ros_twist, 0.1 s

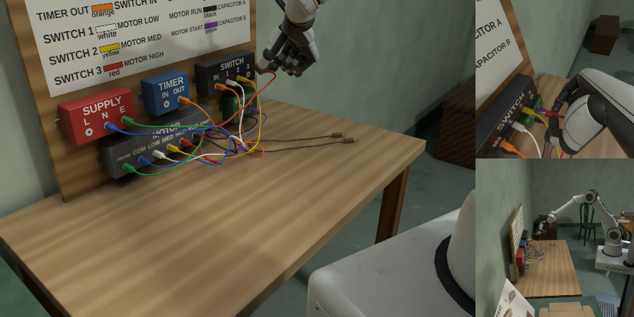R 813 -134 191, 43 40 -81, 45 -87 -19, 0, tips 24 49 154, 27 75 157, 9 64 89, -15 61 80, -31 59 72. Base. Camera -73 384 497, 79 -38 -48, -45 -89 -4

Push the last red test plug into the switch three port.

twist: {linear: {x: 0.091, y: -0.065, z: 0.015}, angular: {x: 0.31, y: 0.15, z: -0.40}}
gripper: {position: 0.000}
thumb: {thumb_x: 0.000, thumb_y: 0.000, thumb_z: 0.000}
index: {index_x: 0.000, index_y: 0.000, index_z: 0.000}
middle: {middle_x: 0.000, middle_y: 0.000, middle_z: 0.000}
ring: {ring_x: 0.000, ring_y: 0.000, ring_z: 0.000}
little: {little_x: 0.000, little_y: 0.000, little_z: 0.000}
cmd_vel: {linear: {x: 0.000, y: 0.000}, angular: {z: 0.00}}
